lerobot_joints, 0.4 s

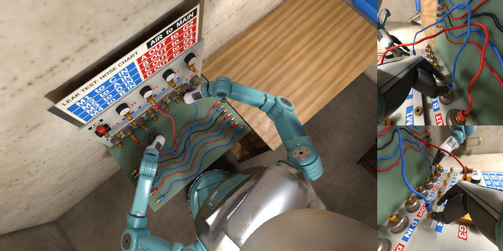R joints 45 36 -38 101 58 -56 -62, 574 -153 1066, 69 -4 -72, 6 100 0, 12, tips 15 28 124, 15 66 126, 7 44 72. L joints 39 35 -56 102 36 -40 -44, 531 95 964, 70 6 -71, -8 100 0, 10, tips 15 -29 124, 15 -65 125, 6 -43 74. Torso joints 411. Base. Camera 236 106 2104, 19 -16 -97, -64 -77 0
{"right_j1.pos": 44.7, "right_j2.pos": 36.1, "right_j3.pos": -38.4, "right_j4.pos": 101.0, "right_j5.pos": 57.6, "right_j6.pos": -56.2, "right_j7.pos": -61.7, "right_grip.pos": 13, "right_thumb_x.pos": 15.3, "right_thumb_y.pos": 27.7, "right_thumb_z.pos": 124.3, "right_index_x.pos": 15.0, "right_index_y.pos": 66.0, "right_index_z.pos": 125.7, "right_middle_x.pos": 6.7, "right_middle_y.pos": 44.0, "right_middle_z.pos": 72.2, "left_j1.pos": 39.1, "left_j2.pos": 34.9, "left_j3.pos": -55.7, "left_j4.pos": 102.0, "left_j5.pos": 36.4, "left_j6.pos": -40.4, "left_j7.pos": -44.3, "left_grip.pos": 10, "left_thumb_x.pos": 15.2, "left_thumb_y.pos": -28.8, "left_thumb_z.pos": 124.1, "left_index_x.pos": 15.3, "left_index_y.pos": -64.6, "left_index_z.pos": 125.5, "left_middle_x.pos": 6.3, "left_middle_y.pos": -43.2, "left_middle_z.pos": 74.5, "t1.pos": 410.6, "forward.pos": 0.0, "left.pos": 0.0, "turn_left.pos": 0.0}

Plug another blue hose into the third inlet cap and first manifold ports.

{"right_j1.pos": 40.6, "right_j2.pos": 36.8, "right_j3.pos": -36.0, "right_j4.pos": 113.7, "right_j5.pos": 37.7, "right_j6.pos": -64.7, "right_j7.pos": -37.5, "right_grip.pos": 1, "right_thumb_x.pos": 16.0, "right_thumb_y.pos": 39.5, "right_thumb_z.pos": 122.0, "right_index_x.pos": 16.3, "right_index_y.pos": 54.6, "right_index_z.pos": 122.9, "right_middle_x.pos": 5.7, "right_middle_y.pos": 44.0, "right_middle_z.pos": 73.8, "left_j1.pos": 32.0, "left_j2.pos": 31.4, "left_j3.pos": -48.4, "left_j4.pos": 114.2, "left_j5.pos": 15.5, "left_j6.pos": -57.6, "left_j7.pos": -25.5, "left_grip.pos": 3, "left_thumb_x.pos": 16.2, "left_thumb_y.pos": -35.8, "left_thumb_z.pos": 123.1, "left_index_x.pos": 16.3, "left_index_y.pos": -56.6, "left_index_z.pos": 123.5, "left_middle_x.pos": 6.3, "left_middle_y.pos": -43.2, "left_middle_z.pos": 73.5, "t1.pos": 410.6, "forward.pos": 0.0, "left.pos": 0.0, "turn_left.pos": 0.0}
